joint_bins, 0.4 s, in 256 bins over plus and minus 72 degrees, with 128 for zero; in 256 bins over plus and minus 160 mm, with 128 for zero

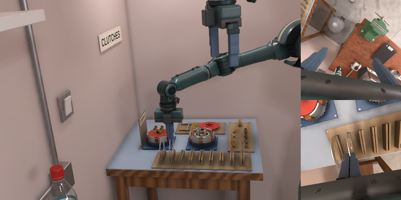R joints 66 41 -73 67 72 -84 -43, 556 -318 106, 0 -1 -100, -92 39 -1, 1. L joints 139 22 -127 58 -45 103 -154, 517 213 537, 0 0 -100, 0 100 0, 110. Torso joints 500. Base. Camera 823 1022 724, -14 -94 -31, -98 18 -9

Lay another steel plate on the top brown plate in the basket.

123 155 125 176 109 140 154 0 128 128 128 128 128 128 128 255 129 128 128 128
